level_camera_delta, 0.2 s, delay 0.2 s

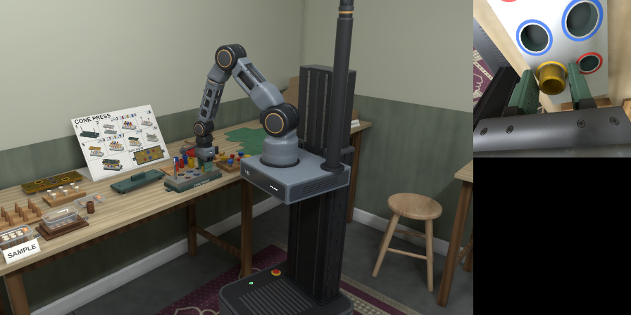R -146 671 1645, 0 100 0, -57 0 82, 41. Base. Camera 733, 0 35 94, 100 1 0

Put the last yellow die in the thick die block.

R500480500 B500500500
